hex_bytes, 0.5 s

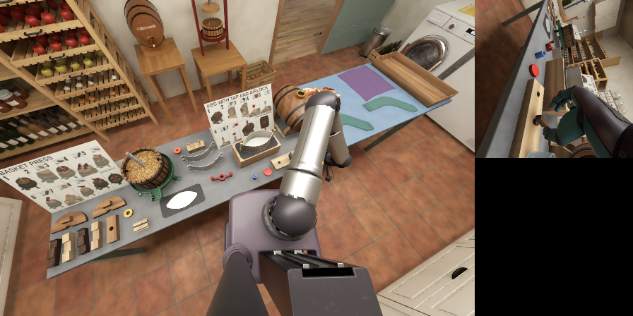R 340 821 416, -17 82 55, -98 -16 -7, 39, tips 15 20 124, 24 74 125, 6 74 125, -10 40 66, -22 39 60. Base. Camera 911, 0 89 45, 100 0 0

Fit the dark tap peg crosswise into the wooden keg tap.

80A80182080E7FC81A98B800800800800800800800800800800800800800800800800800800
